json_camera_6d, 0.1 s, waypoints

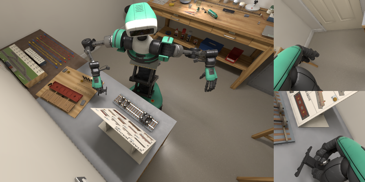R -294 -7 1087, 5 55 84, 7 83 -55, 13, tips 15 33 124, 23 61 125, 6 61 125, -10 42 56, -22 42 51. L 497 -52 955, 5 54 84, -10 -83 54, 96, tips 15 12 123, 21 -106 124, 4 -106 125, -13 -107 122, -28 -104 102. Base. Camera 1826, -5 -55 -84
{"right": {"position": [-0.294, -0.007, 1.087], "rotation": [0.996, -0.091, -0.002, 0.075, 0.833, -0.548], "gripper": 0.013, "thumb": [0.015, 0.033, 0.124], "index": [0.023, 0.061, 0.125], "middle": [0.006, 0.061, 0.125], "ring": [-0.010, 0.042, 0.056], "little": [-0.022, 0.042, 0.051]}, "left": {"position": [0.497, -0.052, 0.955], "rotation": [-0.994, 0.112, -0.009, -0.099, -0.833, 0.545], "gripper": 0.096, "thumb": [0.015, 0.012, 0.123], "index": [0.021, -0.106, 0.124], "middle": [0.004, -0.106, 0.125], "ring": [-0.013, -0.107, 0.122], "little": [-0.028, -0.104, 0.102]}, "base": [0.000, 0.000, 0.000]}

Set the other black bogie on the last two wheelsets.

{"right": {"position": [-0.187, 0.032, 1.055], "rotation": [0.855, -0.455, 0.247, 0.515, 0.699, -0.496], "gripper": 0.000, "thumb": [0.017, 0.048, 0.119], "index": [0.022, 0.054, 0.122], "middle": [0.006, 0.054, 0.122], "ring": [-0.010, 0.042, 0.056], "little": [-0.021, 0.041, 0.052]}, "left": {"position": [0.497, -0.053, 0.955], "rotation": [-0.995, 0.104, -0.006, -0.090, -0.836, 0.542], "gripper": 0.096, "thumb": [0.015, 0.012, 0.123], "index": [0.021, -0.106, 0.124], "middle": [0.004, -0.106, 0.125], "ring": [-0.013, -0.107, 0.122], "little": [-0.028, -0.104, 0.102]}, "base": [0.000, -0.001, 0.001]}
